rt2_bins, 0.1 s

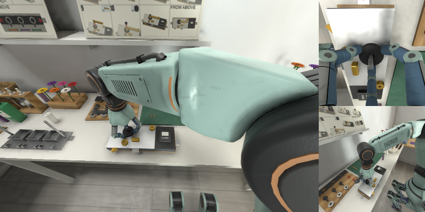R 344 361 71, 0 0 -100, 87 -49 0, 40, tips 0 -29 146, 23 13 147, -25 14 147. Base. Head 3 45. Camera 104 214 468, 70 3 -71, 5 -100 0

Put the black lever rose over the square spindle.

0 128 128 127 128 128 128 210 128 128 128 128 128 128 128 128 128 128 128 128 128 128
